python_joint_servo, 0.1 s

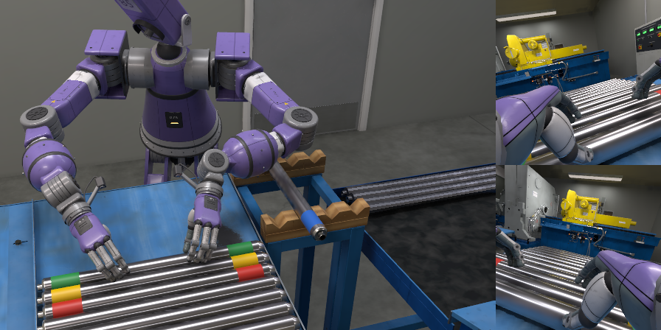R joints 103 26 -81 57 105 -27 -1, 724 -39 985, 14 54 -83, 89 30 34, 55, tips 16 10 125, 21 79 125, 4 80 125, -13 80 122. L joints 100 41 -83 97 21 -55 98, 674 109 985, 42 -31 -85, -89 -29 -34, 53, tips 15 -12 124, 21 -79 125, 4 -80 125, -13 -80 121. Torso joints 431. Base. Camera 1742 233 1843, -86 0 -50, -1 100 2
right.servo_j([1.793, 0.462, -1.418, 0.999, 1.836, -0.463, -0.011])
right.gripper.move(0.055)
right.move_thumb(0.016, 0.010, 0.125)
right.move_index(0.021, 0.079, 0.125)
right.move_middle(0.004, 0.080, 0.125)
right.move_ring(-0.013, 0.080, 0.122)
left.servo_j([1.742, 0.708, -1.447, 1.689, 0.371, -0.968, 1.710])
left.gripper.move(0.053)
left.move_thumb(0.015, -0.012, 0.124)
left.move_index(0.021, -0.079, 0.125)
left.move_middle(0.004, -0.080, 0.125)
left.move_ring(-0.013, -0.080, 0.121)
torso.move(0.431)
base.move(0.000, 0.000, 0.000)

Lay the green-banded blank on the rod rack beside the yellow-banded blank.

right.servo_j([1.809, 0.481, -1.433, 1.035, 1.813, -0.456, 0.032])
right.gripper.move(0.046)
right.move_thumb(0.014, 0.019, 0.125)
right.move_index(0.021, 0.079, 0.126)
left.servo_j([1.755, 0.714, -1.434, 1.727, 0.371, -1.010, 1.713])
left.gripper.move(0.047)
left.move_thumb(0.015, -0.018, 0.124)
left.move_index(0.021, -0.080, 0.125)
left.move_middle(0.004, -0.079, 0.125)
left.move_ring(-0.013, -0.079, 0.121)
